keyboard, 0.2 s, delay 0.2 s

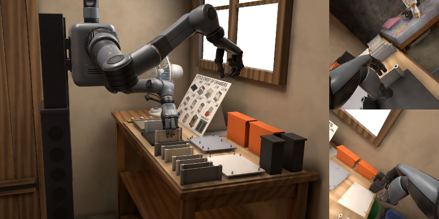R 225 141 1266, 0 100 0, 96 0 30, 19, tips 16 29 124, 25 64 124, 6 65 125, -13 40 67. L 17 447 1571, 0 100 -6, -28 6 96, 50, tips 17 -13 124, 27 -80 125, 6 -80 125, -13 -40 67. Base. Camera 1262, 0 21 98, 100 -1 0

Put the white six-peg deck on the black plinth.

L> a1 r23 w1
